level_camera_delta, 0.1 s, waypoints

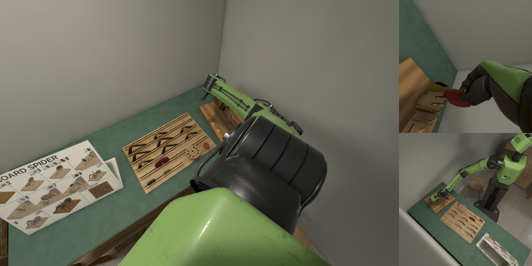R 112 624 693, 56 78 28, -40 -4 92, 1, tips 14 39 124, 23 55 126, 7 56 125, -10 43 56. Base. Head -52 58. Camera 825, 0 85 53, 100 0 0

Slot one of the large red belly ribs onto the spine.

R500505500500498500499t500512496i499494498m500495498r500500500 B500500499 E500500
